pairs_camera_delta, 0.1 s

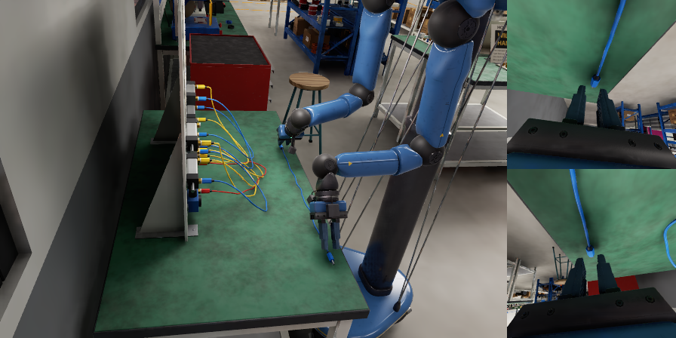R 125 -114 1568, -19 29 94, -97 6 -22, 22. L 217 214 1070, 4 99 -12, 98 -2 17, 22. Base. Camera 783, 7 -84 -54

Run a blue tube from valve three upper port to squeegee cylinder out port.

R: position x=+0 y=+1 z=+4 rotation rx=-0.2 ry=-0.1 rz=+0.1 | L: position x=+1 y=+0 z=+1 rotation rx=-0.1 ry=+0.1 rz=-0.2 | base forward=+0 left=+0 turn_left=+0.0
